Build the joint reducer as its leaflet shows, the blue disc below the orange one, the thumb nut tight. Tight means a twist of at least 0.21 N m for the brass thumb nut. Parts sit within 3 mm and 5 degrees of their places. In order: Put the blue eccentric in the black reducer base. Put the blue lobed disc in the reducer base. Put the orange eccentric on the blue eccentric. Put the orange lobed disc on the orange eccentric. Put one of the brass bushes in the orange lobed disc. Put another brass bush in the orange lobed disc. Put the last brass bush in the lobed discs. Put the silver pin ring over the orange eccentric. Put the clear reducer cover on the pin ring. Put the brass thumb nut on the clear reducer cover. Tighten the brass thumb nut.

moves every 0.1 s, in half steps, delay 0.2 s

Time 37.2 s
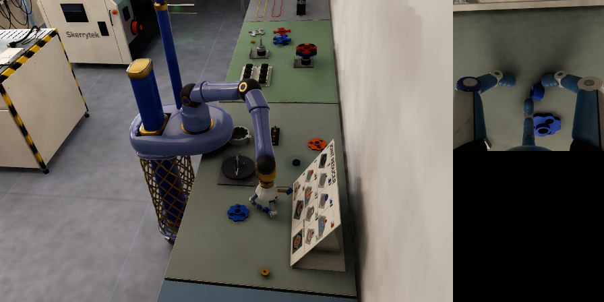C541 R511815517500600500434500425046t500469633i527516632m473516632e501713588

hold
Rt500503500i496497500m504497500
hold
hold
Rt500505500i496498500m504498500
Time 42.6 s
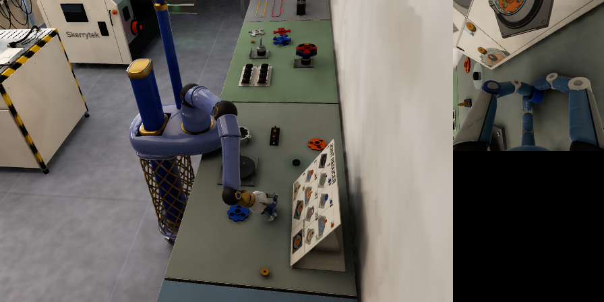C541 R518811517565568533439573470012t500497631i518509632m483508632e476719562

Rt500498500i501501500m499500500
Rt500497500i502501500m498501500
Rt500497500i502502500
Rt500492500i505503500m495504500
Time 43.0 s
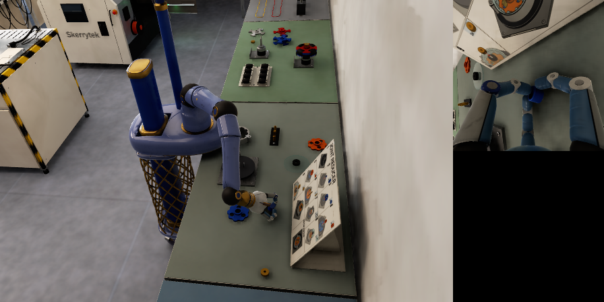C541 R518811517565568533439573470015t500496631i519509632m482509632e476719562

Rt500482501i509506502m491506501
Rt500482502i507505500m493505500
Ri503503500m497503500
Ri499500500m501500500
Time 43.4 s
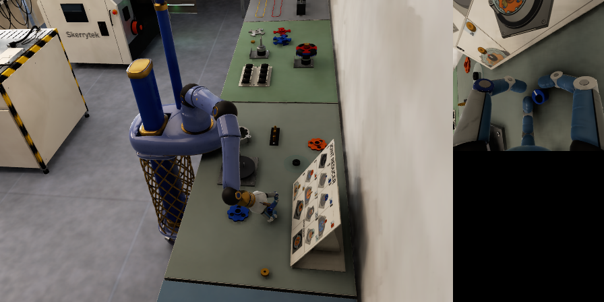C541 R518811517565568533439573470032t500484632i525513633m476513633e476719562

Rt500498500i497499500m503499500
Ri496498500m504498500
Ri496498500
hold
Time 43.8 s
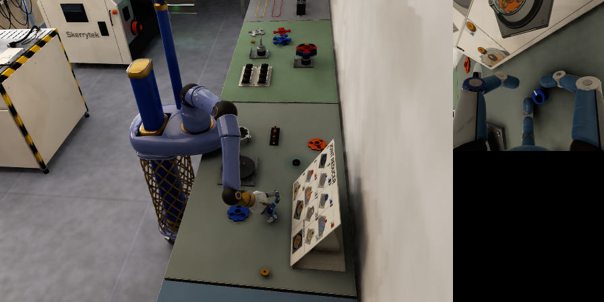C541 R518811517565568533439573470038t500475633i525514633m476513632e476719562

hold
hold
R500492500t500496500i503502500m497502500
R500486500499500503500t500494500i505503500m495503500
R500482500495500510500t500495500
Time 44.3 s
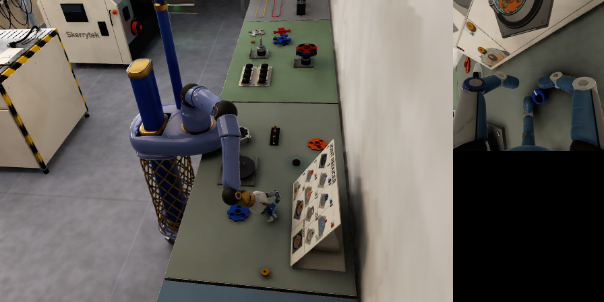C541 R518811517565568533439573470035t500474633i522512633m478512632e476719562

R501482502489498518500
R500480500486492526500
R500480500482486534500
R499486498477470537500e550492540
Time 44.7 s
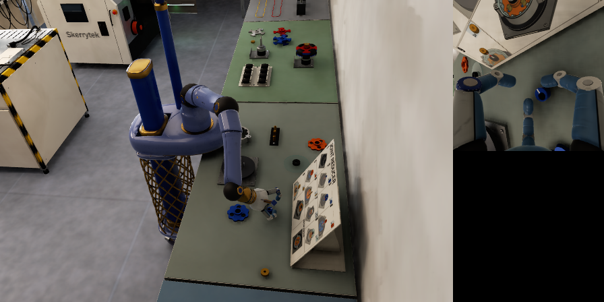C541 R517807517559575530433566465046t500469633i527515633m473515632e480713567

R499494498471450539500
R499498496468432536500
R496500495464420531500
R495498498460406524500
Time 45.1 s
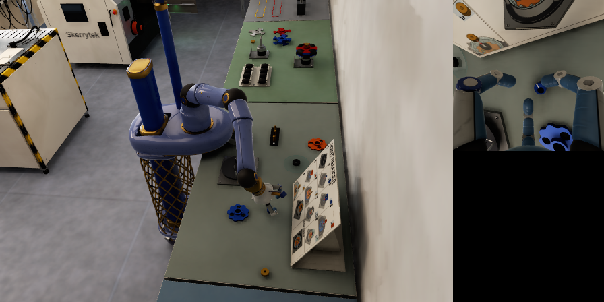C541 R516805516529592526433539437046t500469633i527515633m473515632e489713574

R496498499462398517500
R493500498467390509500e526474546
R492502496475388502500
R493502498485388499500
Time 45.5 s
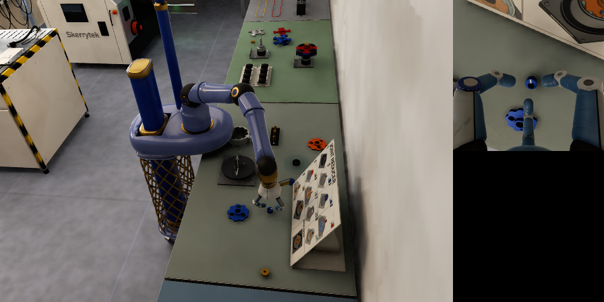C541 R514805515502600509487510401046t500469633i527515633m473515632e496709583

R496502499493392498500
R497504499497398499500
R497506499498406501500
R500504500498420501500
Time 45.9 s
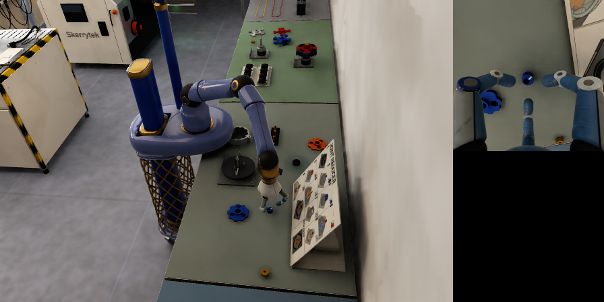C541 R513806514500600500562500422046t500469633i527515633m473515632e493704583

R500504500500434500500e494498494
R500504500500452500500
R500502500501470502500
R500500500500486500500
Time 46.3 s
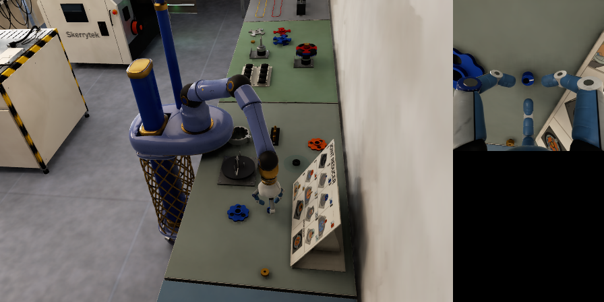C541 R513807514500600500594500466046t500469633i527515633m473515632e491703582

hold
R500500500500500500500
hold
hold
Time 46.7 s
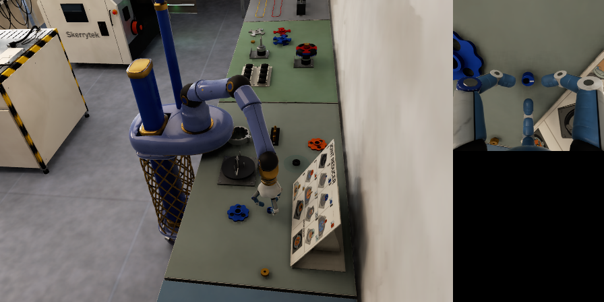C541 R513807514500600500597500476046t500469633i527515633m473515632e491703581

R501508502500498500500t500504500i495498500m504498500
R501518502500496500500
R500526500500496500500t500503500i495497500m504498500
R500528500500496500500t500505500i496497500m504498500
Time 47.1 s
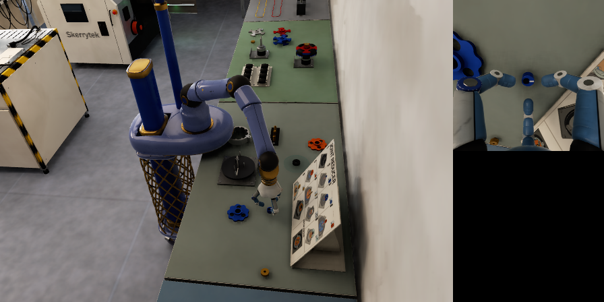C541 R513808514500600500597500477043t500471633i525515633m474515632e491704581

R500524500t500505500i496497500m504498500
R501518502i495497500m504498500
Rt500503500i495497500m504498500
R498502501t500503500i495497500m504498500
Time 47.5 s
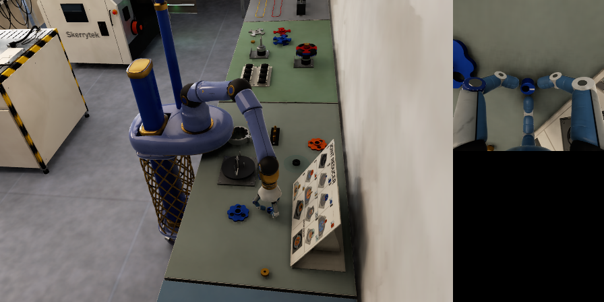C541 R513814514500600500598500479032t500476633i520511633m479512632e492707579

Rt500503500i495497500m504498500
R500500500t500504500i495497500m504497500
R500496500t500504500i495497500m504497500
R500482500t500501499i497499498m502499499
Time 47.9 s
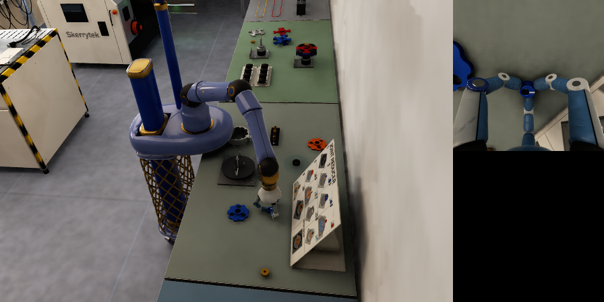C541 R513815514500600500598500479022t500480633i515508633m483510632e492707579

R500466500t500503496i493496494m506497495
R500444500t500507495i490494491m510494492
R500426500500506500500t500507495i490494492
R499410503500522500500
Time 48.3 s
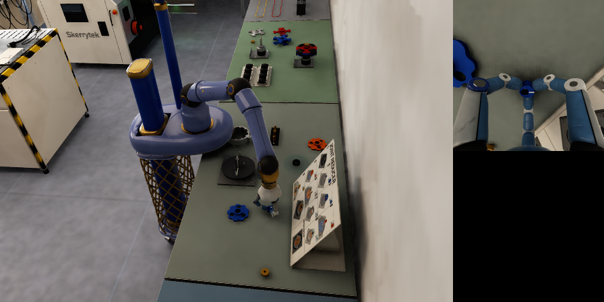C541 R513810514500600500598500479020t500480632i513507632m484509632e490703581

R495402510500542500500
R484412533502566499500t500506497i491495494
R473428556502582499500
R463454578503590501500e501442578
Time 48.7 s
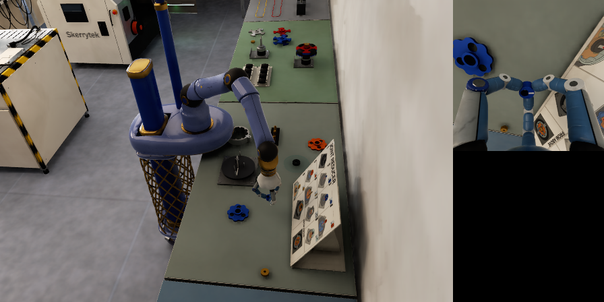C541 R512791516501600499591499458019t500481631i513507632m485509631e488692588

R459478590503592501500e503450583
R454494596503594501500
R453498596503592501500
R453500596503592501500
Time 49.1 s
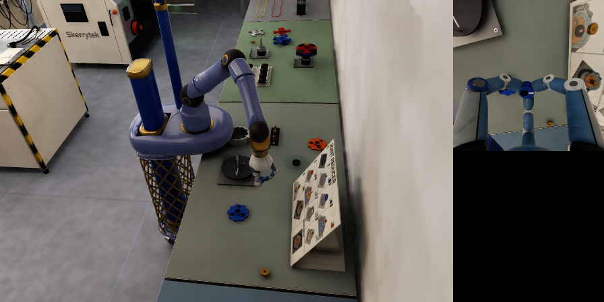C541 R506783530501600500554499416019t500481632i513507632m485509631e488683601

R454502596503592501500
R454502596503592501500e489474578
R453502596503590503500
R454506596503574503500
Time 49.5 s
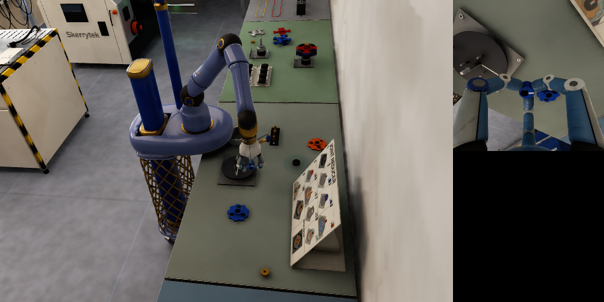C541 R496782550501600499491500400019t500481632i513507632m485509631e484674617

R457510591501556502500
R464518574501532502500
R473524556
R483526531
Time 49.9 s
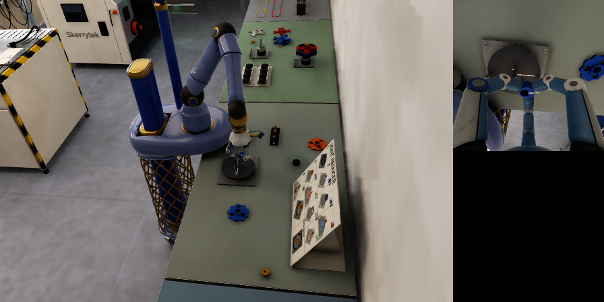C541 R486784571501600499438500421019t500481632i513507632m485509631e477667634

R492522513
hold
R500504500
hold
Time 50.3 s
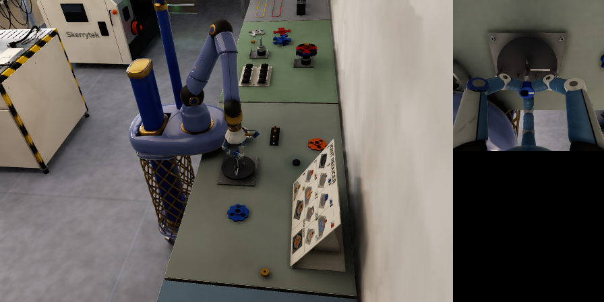C541 R482789577500600500437500423019t500481632i513507632m485509631e477667634

hold
hold
R497502499502508499500
R496504495502514499500
R496512495501512502500
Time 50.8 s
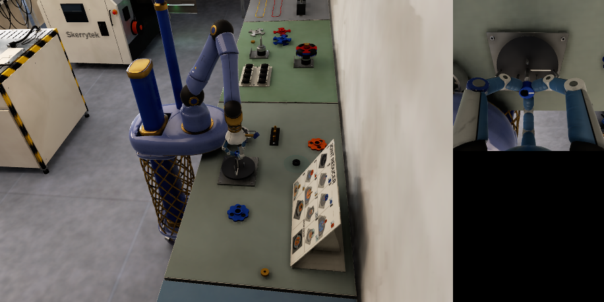C541 R482789577500600500437500423019t500481632i513507632m485509631e478667633

R497520499
R500524500i490496494m509493494
R500526500
R500524500
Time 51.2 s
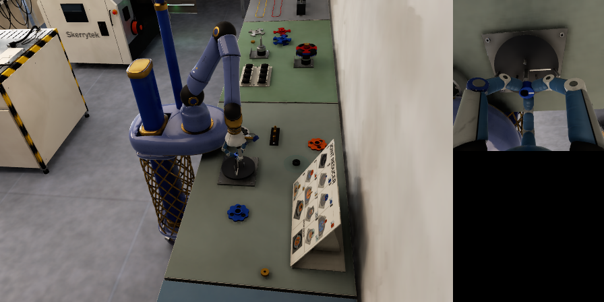C541 R482792577499600501431500427019t500481632i513507632m485509631e481670631

R500522500
R500524500499500498500
R500528500
R500536500
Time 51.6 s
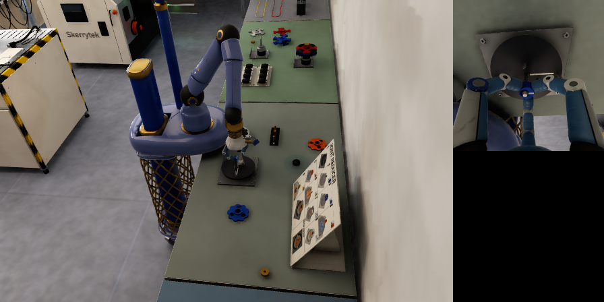C541 R482797576499600501431500427019t500481632i513507632m484509631e484672627

R500540500
R500536500
R500526500
R500512500
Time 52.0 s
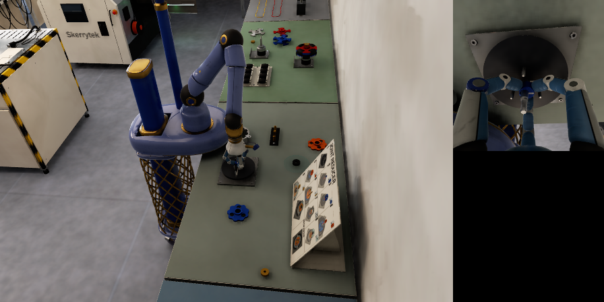C541 R482804576500600501431500427019t500481632i513507632m484509631e487675623

hold
hold
Rt500503498i495498497m505497497
R502498499t500500501i499500500m501500500
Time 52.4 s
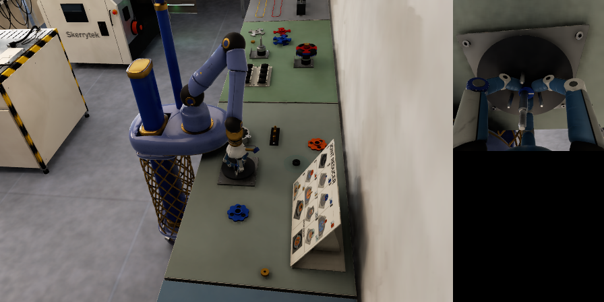C541 R482807576500600501431500427019t500481632i513507632m484508631e489676620

R502496499t500499500i501500500m499500500
R502492499t500498500i501501500m499501500
R500478500t500498499i502501499m498501499
R501460502t500497499i502502499e483482531
R500438500t500492500i510506500m492504500e471472546
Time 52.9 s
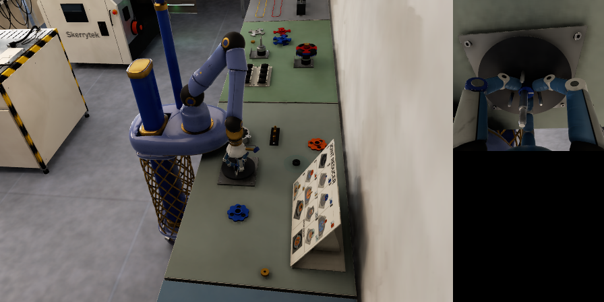C541 R482805576500600501431500427023t500478632i514508632m482510632e487675622

R499424496500498500500t500488504i515509504m488507505e459468548
R497424472501490502500t500486509i518510510m485509511
R497434442501478502500t500487512i515509512m487508512
R498462414501454502500t500492508
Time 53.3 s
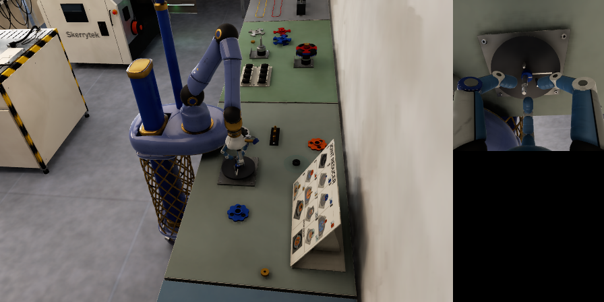C541 R482791574501600500434501425049t500467635i527516635m472516636e480669630

R496488396501430502500
R494502388498416501500t500498502
R494506390498412501500t500499500
R494506390497412499500t500500499
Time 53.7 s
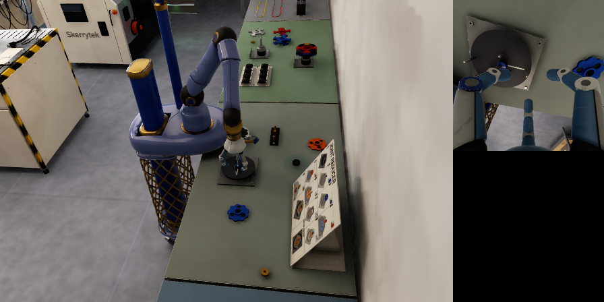C541 R481786554499600501473501404068t500459644i536521644m463521644e481671616

R496508389499412498500t500500499
R496514389497412499500e496540415
R495522394497412499500t500499501
R497540406497420499500
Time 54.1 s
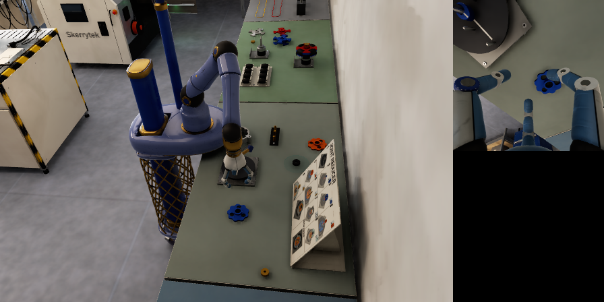C541 R480788534499600501528501404068t500459644i536521644m463521644e480676602

R496558419497432499500
R498566450497456499500
R500564477497480499500
R502550495497494499500
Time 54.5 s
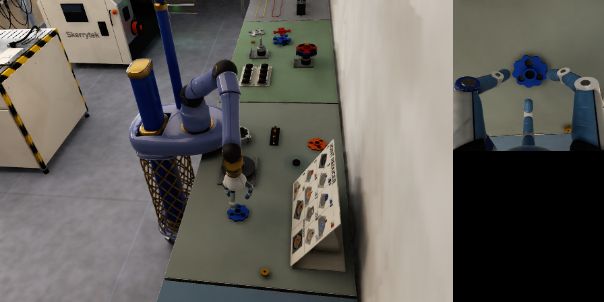C541 R479799515499600501575501434069t500458644i536521644m463521644e479690581

R500534500
R501516502
hold
hold
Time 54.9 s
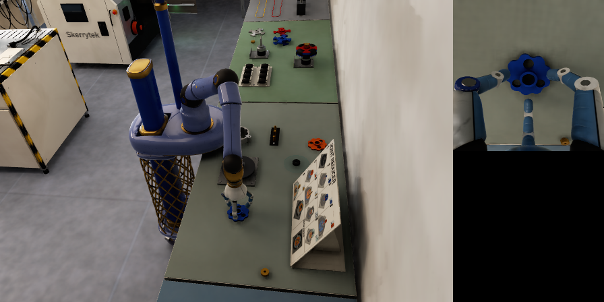C541 R480807514499600500577500436069t500458644i536521644m463521644e479694578

R500500500
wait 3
R501508502t500504495i495497493m505497493
R503518501t500509491i490494488m510494488
R502524499t500512489i490494489m510494489
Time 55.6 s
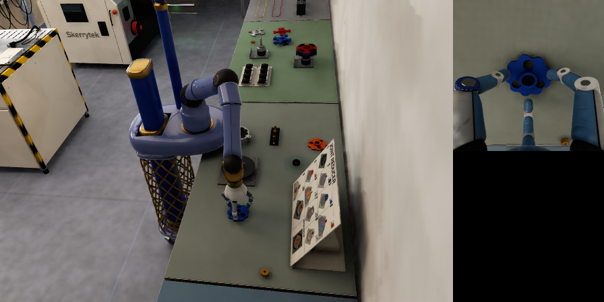C541 R480807514500600500577500436068t500458644i536521644m463521644e479694578

R500526500t500510492i491494494m510495494
R500522500t500506496i491495498m509495498
R501518502t500503499i490494500m510494500
Rt500502500i496497500m505497500
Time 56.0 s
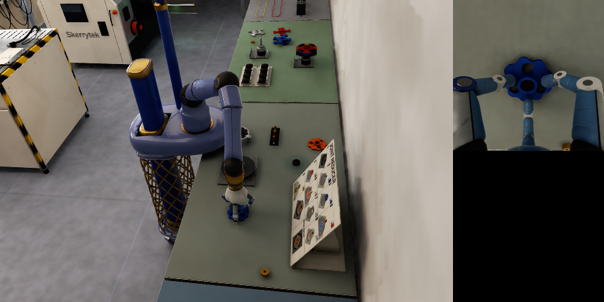C541 R480812514499600500577500436044t500470634i526515633m474515633e480696576

Rt500505500i496498500m504498500
Rt500507500i501501500m500501500
Rt500500501i499500500m501500500
R500504500t500502498i495497497m506497497
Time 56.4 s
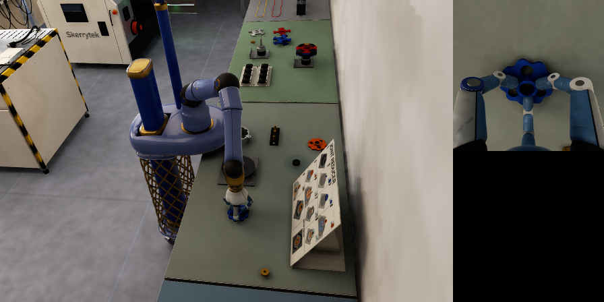C541 R480813514500600500577500436030t500475632i519511632m481511632e480697576

R500488500t500505497i490493494m511493494
R500468500t500508496i487492492m514492492
R498440501m512493492
R501418502500498500500e496460531
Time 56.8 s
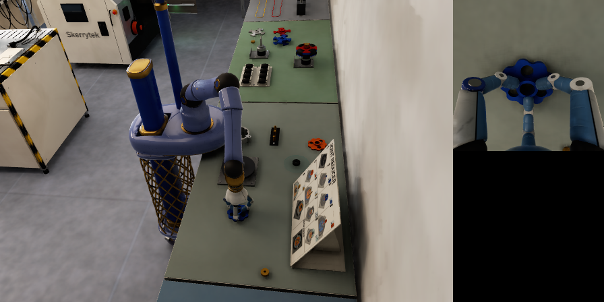C541 R480812514499600500577500436028t500475632i518510632m482510632e479695577

R499402504500492500500i488494493
R502396512500486500500m512494493
R501410540501480502500t500509495
R500430570503476501500
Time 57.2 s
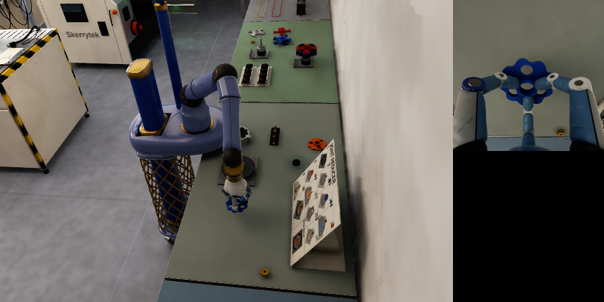C541 R480794515500600499579500439028t500475632i518510632m482510632e477685585

R504458594503472501500
R505480606502472499500
R506494610503474501500
R505498613503474501500
